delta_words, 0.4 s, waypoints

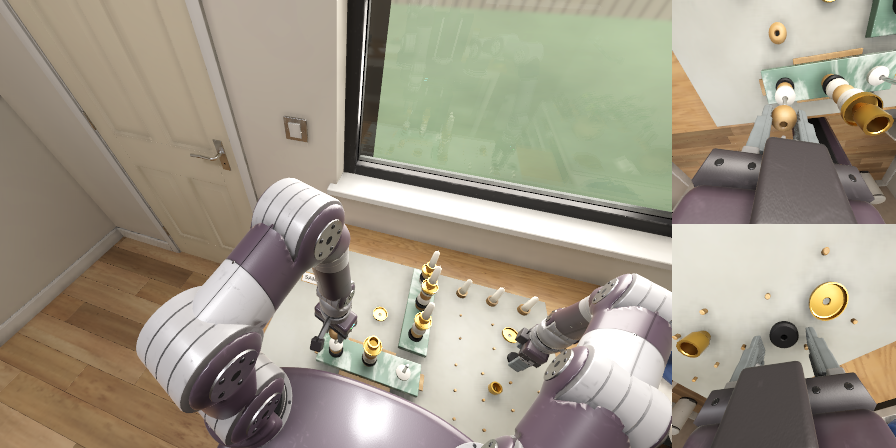R 538 858 257, 0 100 -1, 68 1 73, 60. L -2 729 280, 0 100 -1, 79 0 -61, 34. Base. Camera 901, 0 74 68, 100 0 0

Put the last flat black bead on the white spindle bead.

R right 1 down 19 tipaway 0 close 38 L left 2 down 29 near 2 tipaway 0 close 34 B500500500
